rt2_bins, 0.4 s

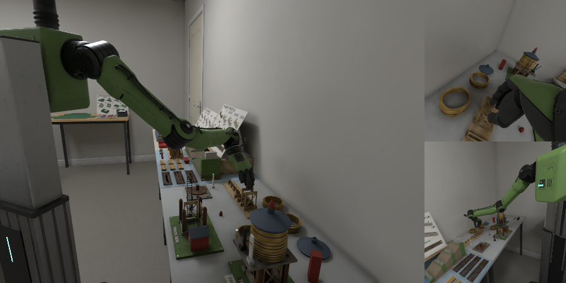R 365 -616 103, 6 -20 -98, -82 -57 7, 15, tips 15 32 124, 23 62 125, 6 62 125, -10 40 66. Base. Camera -533 -759 524, 91 31 -26, 33 -94 3

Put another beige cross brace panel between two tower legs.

0 128 127 117 131 126 129 215 128 128 128 128 128 128 128 128 128 128 128 128 128 128 128
